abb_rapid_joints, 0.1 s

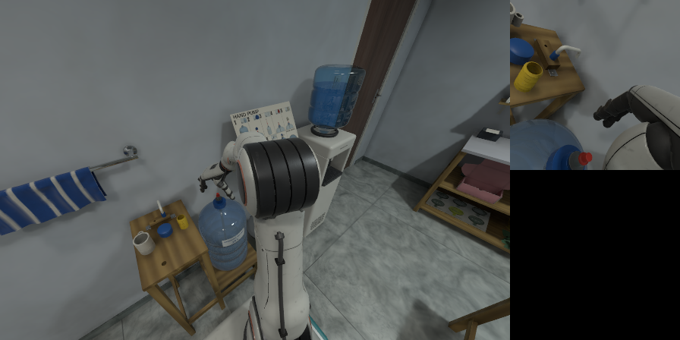R joints 21 8 113 32 42 -96, 611 -116 108, 7 -13 -99, 86 51 -1, 136, tips 22 -15 175, 34 149 177, 9 149 178, -14 58 93, -31 56 82. Torso joints 396. Base. Camera 11 103 698, 64 -48 -60, -60 -80 0
MoveAbsJ [21.4,8.2,113.3,31.6,41.8,-95.7], vmax, fine, tool0;
g_MoveTo 136.3;
Set_thumb [21.5,-15.3,175.3];
Set_index [34.0,148.8,177.0];
Set_middle [8.6,148.9,178.1];
Set_ring [-13.8,57.6,93.0];
Set_little [-30.8,55.9,82.5];
Set_torso [396.5];
Set_base [0.0,0.0,0.0];

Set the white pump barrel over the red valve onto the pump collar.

MoveAbsJ [20.7,7.6,112.4,30.0,44.2,-95.8], vmax, fine, tool0;
g_MoveTo 121.8;
Set_thumb [21.6,-1.8,176.5];
Set_index [33.9,135.2,178.2];
Set_middle [8.6,138.6,178.1];
Set_ring [-13.8,56.7,93.9];
Set_little [-29.6,55.9,84.7];
Set_base [0.0,-0.1,0.0];
